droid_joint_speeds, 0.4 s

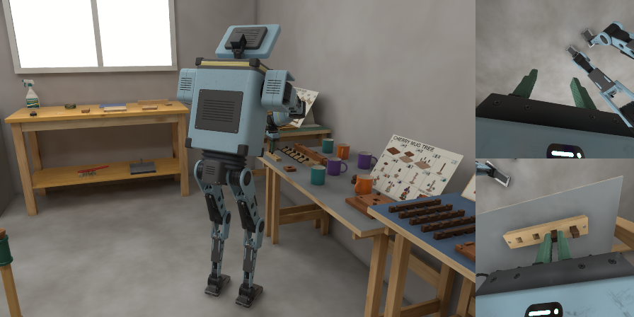R joints 85 3 -97 55 76 -71 -80, 532 -21 50, 0 0 -100, 70 71 0, 12. L joints 90 46 -106 140 60 -82 38, 257 170 147, 0 0 -100, -86 -51 0, 66. Torso joints 476. Base. Camera -1642 -868 706, 85 43 -29, 45 -89 0

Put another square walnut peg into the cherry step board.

[0.04, 0.04, 0.02, 0.08, 0.01, -0.05, 0.04, 1.00, 0.00, 0.00, 0.00, 0.00, 0.00, 0.00, 0.00, 0.40, 0.000, 0.000, 0.000, 0.000]
